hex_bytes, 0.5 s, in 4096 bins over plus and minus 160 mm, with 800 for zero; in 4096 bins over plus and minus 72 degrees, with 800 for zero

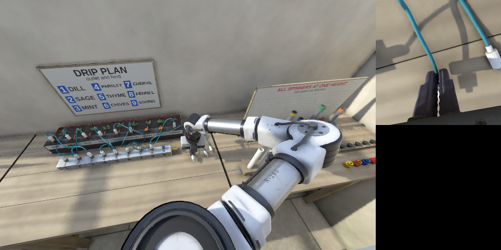R 24 629 395, 0 100 -1, 99 0 10, 5. Base. Head -9 46. Camera 658, 0 72 69, 100 0 0

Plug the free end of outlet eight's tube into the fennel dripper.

74F88D8B280180D7A2B63800800800800800
